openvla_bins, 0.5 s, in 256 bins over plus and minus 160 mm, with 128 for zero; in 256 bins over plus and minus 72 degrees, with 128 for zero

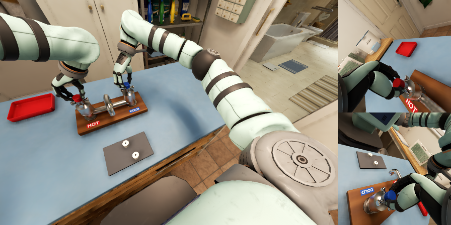R -181 -120 475, -9 60 79, -51 66 -55, 19, tips 12 23 104, 20 54 105, 5 55 105. L -338 -58 412, -9 61 79, 96 -15 22, 19, tips 13 -23 104, 20 -54 105, 4 -54 105. Base. Camera 465, 8 -60 -79

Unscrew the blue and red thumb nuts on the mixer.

128 128 128 128 128 129 78 128 117 130 129 137 130 128 138 131 128 128 128 128 128 129 76 126 143 132 129 121 130 128 120 131 128 128 128
